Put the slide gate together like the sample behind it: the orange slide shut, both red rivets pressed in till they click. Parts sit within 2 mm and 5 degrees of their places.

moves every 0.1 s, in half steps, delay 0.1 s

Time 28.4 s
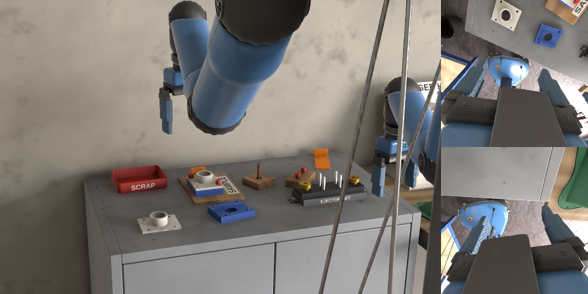C520 R604666643500600500585500552094e606618563 L486622624500600500586500552094e501587549

hold
B502498501
B506493504
B511486508
B516479512
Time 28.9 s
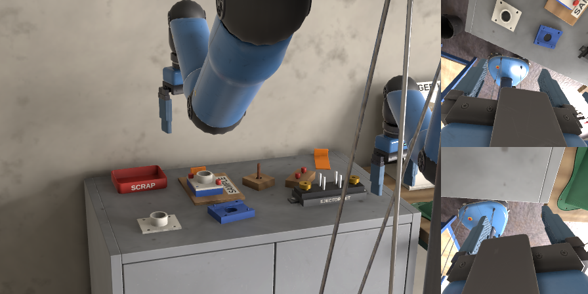C520 R603666645500600501585500553094e606618565 L485622625500600500585500553094e501587551

B521472515
B526467518
B529464520
B530463521
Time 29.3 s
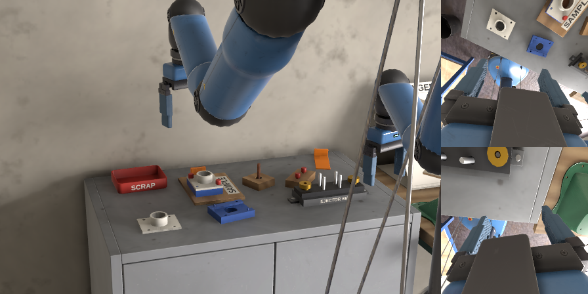C520 R601666665500600500582500558094e608618586 L484622639500600500582500557094e504587565

B531461522
B531461523
B531462522
B528465520
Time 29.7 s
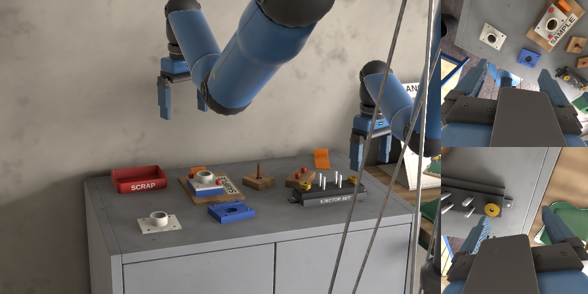C520 R596666685500600500578500562094e609618604 L482622652500600500578500562094e506587577

B526468518
B522472516
L499498496 B517478513
B512485509
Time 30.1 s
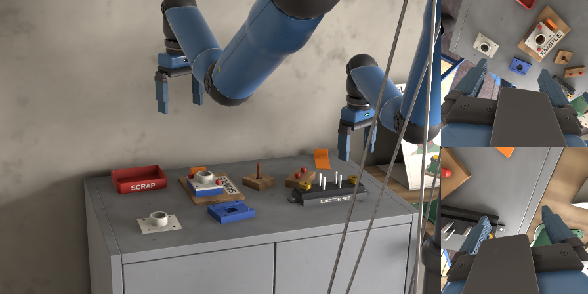C520 R592667704500600500575500567094e608618624 L479623664500600500575500566094e507587591

R500494493 B507491505
hold
hold
hold
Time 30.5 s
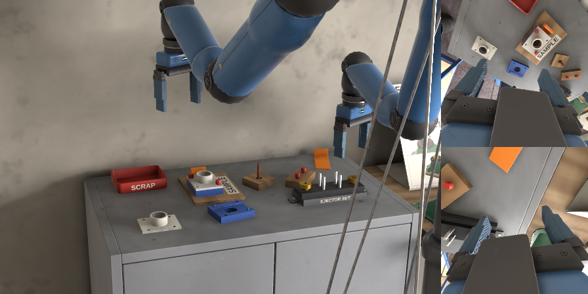C520 R590666707500600500574500568094e608618630 L478622666500600500574500567094e507587595

hold
hold
hold
R492504519500486500476
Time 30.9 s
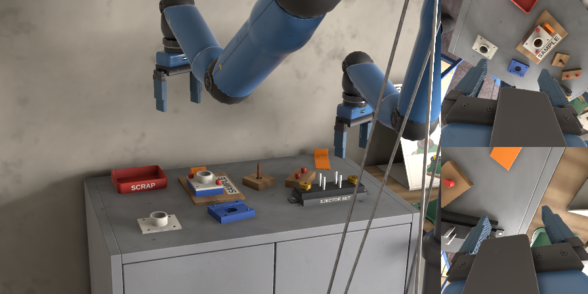C520 R590666707500600500574500568094e608618629 L478622666500600500574500567094e507587595

R481508537500470500500
R470512559502454499500
R460518579505438496500
R454520588509432495500
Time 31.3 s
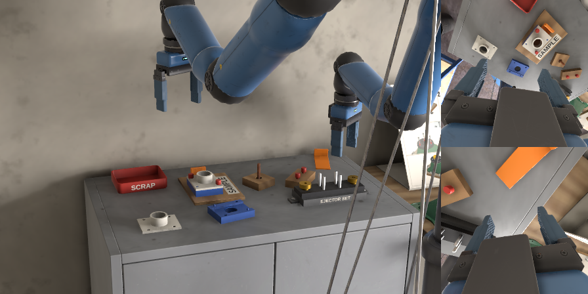C520 R584669720501600501546498589070e604613642 L478622666500600500574500567094e507587595

R457518586512436496500
R467514566512450499500
R480508543510466500500
R490502520507482500500
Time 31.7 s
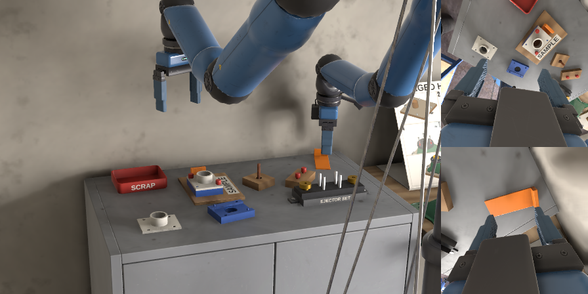C520 R576673734501600509509491599070e599605653 L478622666500600500574500567094e507587595

hold
hold
hold
R500510510
